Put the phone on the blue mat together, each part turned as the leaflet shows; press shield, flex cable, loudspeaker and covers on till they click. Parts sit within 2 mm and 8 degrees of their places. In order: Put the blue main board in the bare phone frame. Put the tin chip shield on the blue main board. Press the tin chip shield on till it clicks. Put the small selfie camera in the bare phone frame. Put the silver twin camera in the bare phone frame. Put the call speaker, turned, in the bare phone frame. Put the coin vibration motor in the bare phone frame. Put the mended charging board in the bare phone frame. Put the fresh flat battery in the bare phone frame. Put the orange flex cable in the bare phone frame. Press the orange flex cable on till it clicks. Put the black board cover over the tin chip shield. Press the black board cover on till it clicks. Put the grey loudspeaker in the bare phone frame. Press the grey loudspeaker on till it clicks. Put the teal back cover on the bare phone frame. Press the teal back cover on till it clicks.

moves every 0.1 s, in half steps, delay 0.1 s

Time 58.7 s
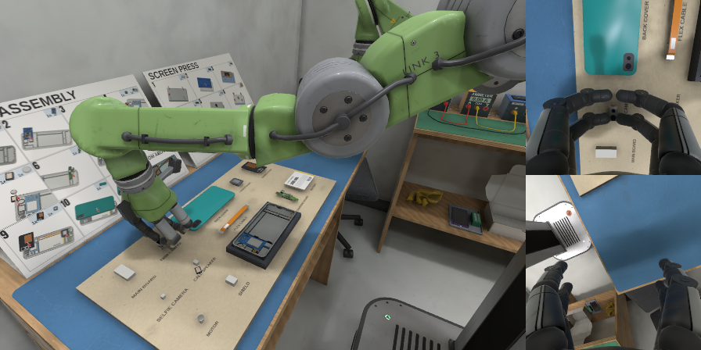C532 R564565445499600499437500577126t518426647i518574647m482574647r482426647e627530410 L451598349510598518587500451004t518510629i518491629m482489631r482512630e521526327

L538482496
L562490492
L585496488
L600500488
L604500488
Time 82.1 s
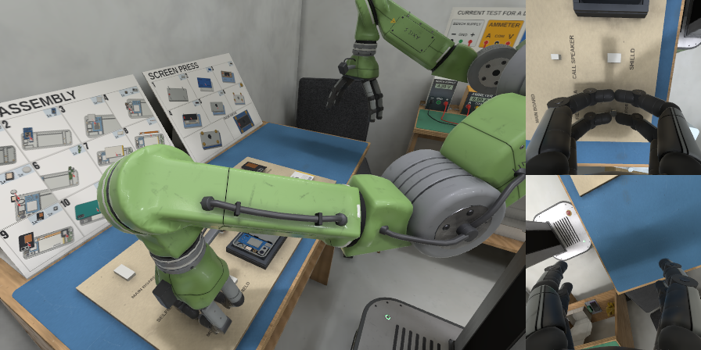C532 R564565445499600499437500577126t518426647i518574647m482574647r482426647e627530410 L477600311508598515587500451000t518508630i518494630m482491631r482511631e548549312

L507472515
L511480530
L520490555
L527496575
L531498589
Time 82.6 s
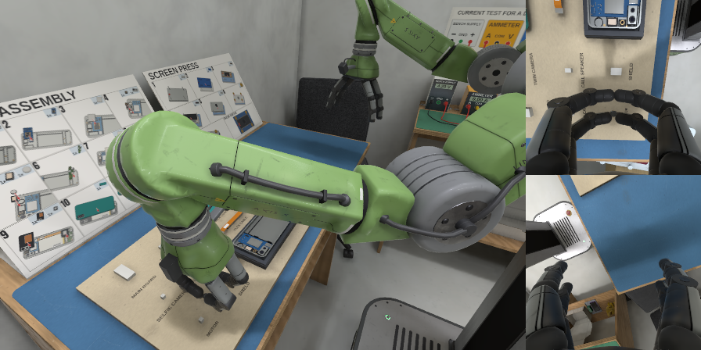C532 R564565445499600499437500577126t518426647i518574647m482574647r482426647e627530410 L479594317508599515587500451000t518507630i518494630m482491631r482511631e550549314

L533498593
L531500589
L530500581
L523506560
L513510538
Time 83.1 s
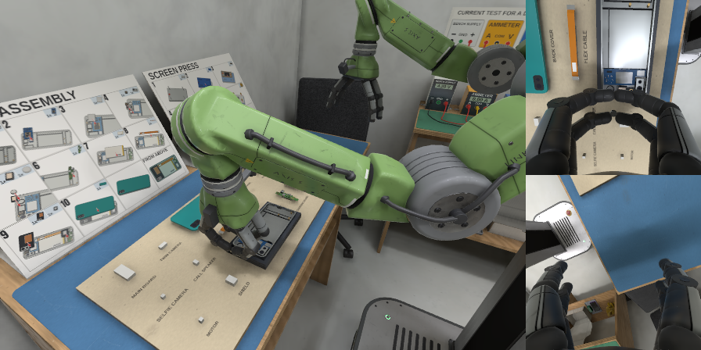C532 R564565445499600499437500577126t518426647i518574647m482574647r482426647e627530410 L487594341508599515587500451000t518507630i518494630m482491631r482511631e556552322

L506512519
L502508505
hold
hold
hold
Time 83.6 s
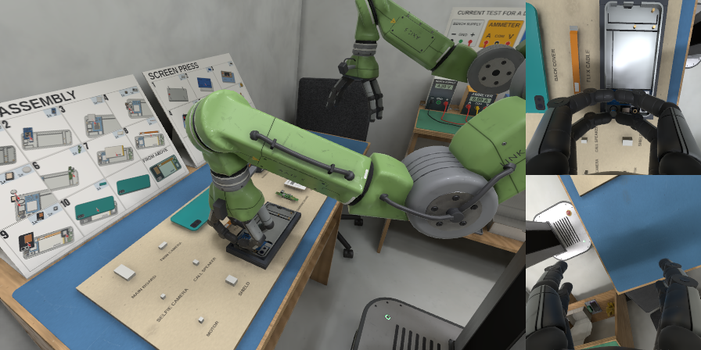C532 R564565445499600499437500577126t518426647i518574647m482574647r482426647e627530410 L489597346508598515587500451000t518507630i518494630m482491631r482511631e557553323

L503498501
hold
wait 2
L502500499
L503502501
L503502501
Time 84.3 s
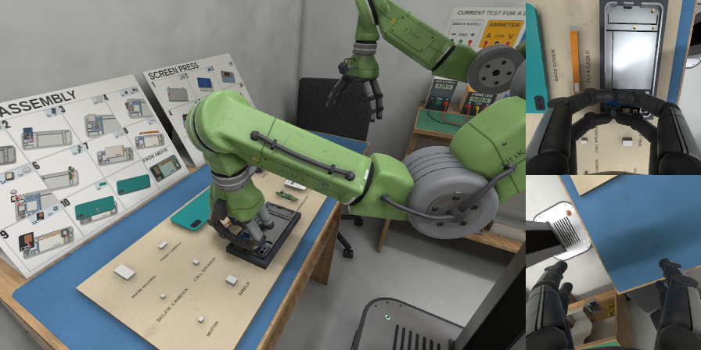C532 R564565445499600499437500577126t518426647i518574647m482574647r482426647e627530410 L489597346508598515587500451000t518507630i518494630m482491631r482511631e558553323

L503502501
L503502501
L503502501
hold
hold
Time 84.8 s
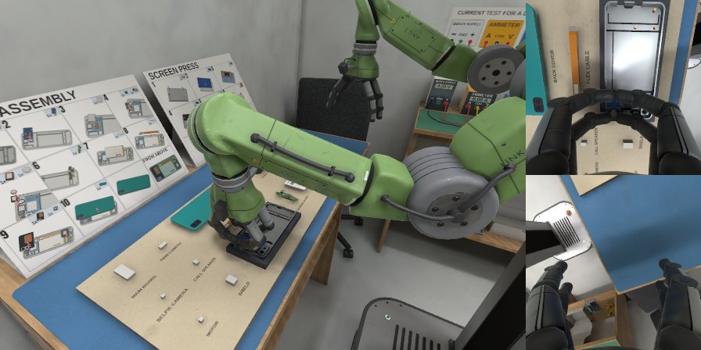C532 R564565445499600499437500577126t518426647i518574647m482574647r482426647e627530410 L489598347508598515587500451000t518507630i518494630m482491631r482511631e558553323

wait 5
L504498498500498500500
L504496498
L502498499
L500500500
hold
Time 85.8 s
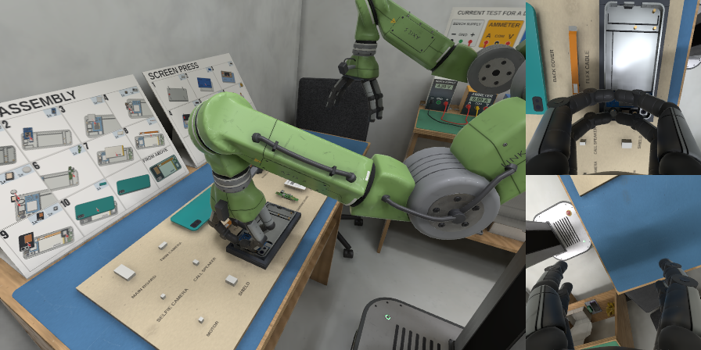C532 R564565445499600499437500577126t518426647i518574647m482574647r482426647e627530410 L489598347508598515588500452000t518507630i518494630m482491631r482511631e558553323

L502500499
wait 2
Lt500500499i500501500m500504498r500496498
Lt500503500i500497500m500500498r500499498
Lt500506501i500493501m500497499r500502499
Lt500506501i500492501m500495500r500503500
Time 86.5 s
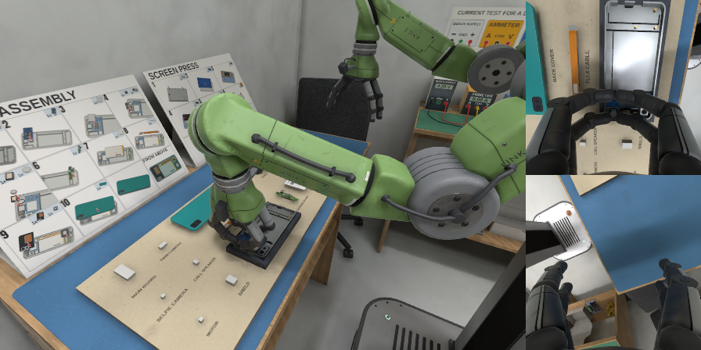C532 R564565445499600499437500577126t518426647i518574647m482574647r482426647e627530410 L489598347508598515588500452001t518509630i518493630m482490631r482511631e558553323

Lr500504501
Lr500502500
Li500499500m500497500
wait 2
Lm500500501
Lm500501500
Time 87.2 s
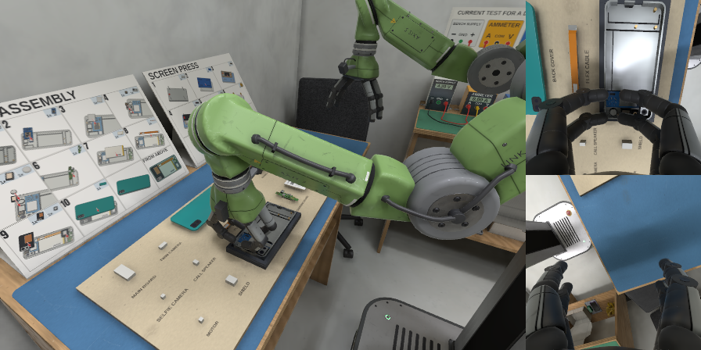C532 R564565445499600499437500577126t518426647i518574647m482574647r482426647e627530410 L489598347508598515588500452013t518515631i518486631m482485630r482514630e558553323

L502498499
Lm500501500
L502496499
L502490499
L503484501
L503480503
L509482516
L523490536
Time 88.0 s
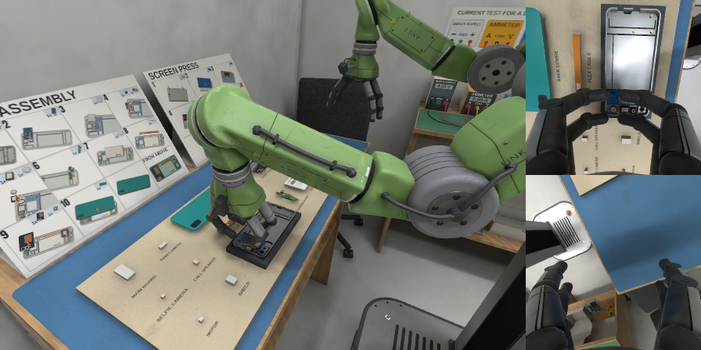C532 R564565445499600499437500577126t518426647i518574647m482574647r482426647e627530410 L489595347508599515588501452013t518514631i518486631m482486630r482514630e558553323

L536496561
L549498585502500499500
L558498604504502498500
L562498608503502497500
L560498605503500497500
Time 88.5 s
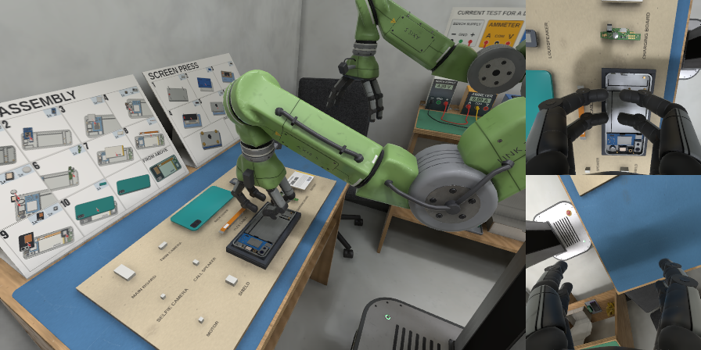C532 R564565445499600499437500577126t518426647i518574647m482574647r482426647e627530410 L501594368509598516587500451013t518514631i518486631m482486630r482514630e563554328

L555500598504500498500
L546504578
L531510554504500498500
L518514529
L508510512
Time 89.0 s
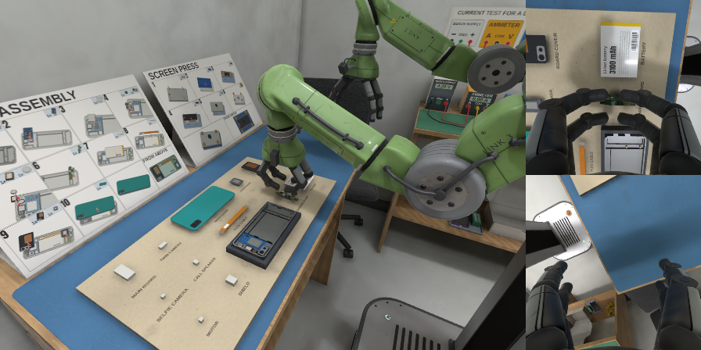C532 R564565445499600499437500577126t518426647i518574647m482574647r482426647e627530410 L512596389510598517587499451013t518514631i518486631m482486630r482514630e566555334

L503506501503500501500
hold
hold
hold
hold
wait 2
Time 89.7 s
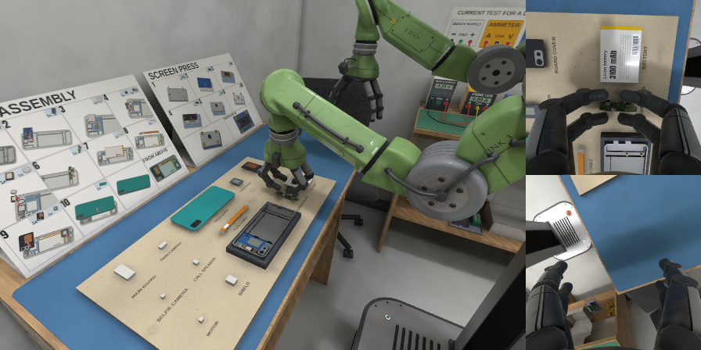C532 R564565445499600499437501577126t518426647i518574647m482574647r482426647e627530410 L513597390510598518587500451013t518514631i518486631m482486630r482514630e567556334

hold
L502500499
L502504499
L502506499
L504508498
L504510500
L503510501
